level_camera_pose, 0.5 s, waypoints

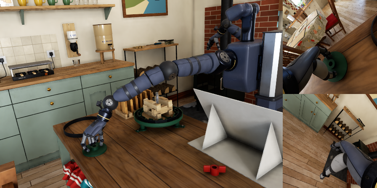R 583 246 1871, 0 100 0, -56 0 83, 96, tips 15 -12 123, 21 106 124, 4 106 125, -13 107 122, -28 104 102. L -264 538 928, 0 100 0, 83 0 56, 54, tips 15 -13 124, 24 -82 125, 7 -81 125, -10 -40 66, -21 -39 60. Base. Camera 560, -2 30 95, 100 7 0
R646561718500600500444500583096t500500500i500500500m500500500r500500500l500500500 L434634482500600500583500556054t500500500i500500500m500500500r500500500l500500500 B500500500

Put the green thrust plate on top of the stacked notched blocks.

L434635482500600500583500555029t500486500i500512500m500512500l501499499 B500500499
